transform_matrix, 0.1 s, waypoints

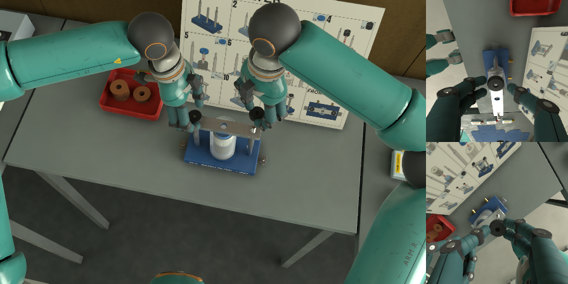R 491 -101 226, 0 0 -100, -67 -74 0, 20, tips 0 -19 145, 12 18 146, -12 17 146. L 500 22 174, -2 -25 -97, 98 -18 3, 34, tips 0 26 145, 12 -26 147, -12 -25 146. Base. Camera 116 -65 905, 40 5 -91, 13 -99 0
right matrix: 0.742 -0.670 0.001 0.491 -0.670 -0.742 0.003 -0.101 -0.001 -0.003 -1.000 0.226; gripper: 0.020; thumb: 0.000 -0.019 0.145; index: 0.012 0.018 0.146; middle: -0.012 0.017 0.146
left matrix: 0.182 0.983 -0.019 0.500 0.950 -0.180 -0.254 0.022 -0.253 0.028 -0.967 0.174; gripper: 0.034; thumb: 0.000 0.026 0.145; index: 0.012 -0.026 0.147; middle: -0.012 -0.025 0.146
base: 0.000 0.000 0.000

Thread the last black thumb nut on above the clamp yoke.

right matrix: 0.741 -0.671 0.000 0.491 -0.671 -0.741 0.001 -0.101 0.000 -0.001 -1.000 0.227; gripper: 0.006; thumb: 0.000 -0.004 0.139; index: 0.012 0.004 0.141; middle: -0.012 0.004 0.142
left matrix: -0.455 0.890 -0.018 0.501 0.864 0.437 -0.251 0.023 -0.215 -0.130 -0.968 0.175; thumb: 0.000 0.025 0.145; index: 0.012 -0.025 0.147
